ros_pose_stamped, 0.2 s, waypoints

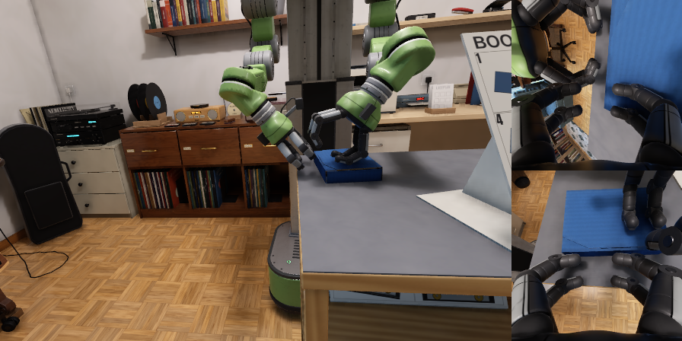R 455 -26 21, -11 64 -76, 99 17 0, 40, tips 18 -28 130, 18 28 130, -18 28 131, -18 -28 131. L 518 12 58, 11 -63 -77, -13 76 -64, 39, tips 18 27 130, 18 -28 130, -18 -28 131, -18 28 130. Base. Camera 1113 0 229, -92 -23 -33, -22 97 -7
right_pose: {position: {x: 0.4553, y: -0.0261, z: 0.0210}, orientation: {x: -0.606, y: -0.718, z: -0.220, w: 0.264}}
right_gripper: {position: 0.0395}
right_thumb: {thumb_x: 0.0184, thumb_y: -0.0278, thumb_z: 0.1304}
right_index: {index_x: 0.0184, index_y: 0.0277, index_z: 0.1304}
right_middle: {middle_x: -0.0184, middle_y: 0.0277, middle_z: 0.1307}
right_ring: {ring_x: -0.0184, ring_y: -0.0279, ring_z: 0.1308}
left_pose: {position: {x: 0.5179, y: 0.0118, z: 0.0583}, orientation: {x: -0.082, y: 0.937, z: -0.338, w: 0.029}}
left_gripper: {position: 0.0391}
left_thumb: {thumb_x: 0.0185, thumb_y: 0.0272, thumb_z: 0.1303}
left_index: {index_x: 0.0184, index_y: -0.0279, index_z: 0.1304}
left_middle: {middle_x: -0.0184, middle_y: -0.0282, middle_z: 0.1309}
left_ring: {ring_x: -0.0184, ring_y: 0.0283, ring_z: 0.1304}
base: {forward: 0.0000, left: 0.0000, turn_left: 0.000}

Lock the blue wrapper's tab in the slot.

right_pose: {position: {x: 0.4559, y: -0.0262, z: 0.0206}, orientation: {x: -0.606, y: -0.718, z: -0.221, w: 0.264}}
right_gripper: {position: 0.0402}
right_thumb: {thumb_x: 0.0184, thumb_y: -0.0279, thumb_z: 0.1305}
right_index: {index_x: 0.0184, index_y: 0.0279, index_z: 0.1305}
right_middle: {middle_x: -0.0184, middle_y: 0.0276, middle_z: 0.1308}
right_ring: {ring_x: -0.0184, ring_y: -0.0282, ring_z: 0.1309}
left_pose: {position: {x: 0.5168, y: 0.0106, z: 0.0514}, orientation: {x: -0.082, y: 0.936, z: -0.340, w: 0.028}}
left_gripper: {position: 0.0405}
left_thumb: {thumb_x: 0.0184, thumb_y: 0.0280, thumb_z: 0.1309}
left_index: {index_x: 0.0184, index_y: -0.0281, index_z: 0.1303}
left_middle: {middle_x: -0.0184, middle_y: -0.0284, middle_z: 0.1306}
left_ring: {ring_x: -0.0184, ring_y: 0.0282, ring_z: 0.1306}
base: {forward: 0.0001, left: 0.0001, turn_left: 0.000}
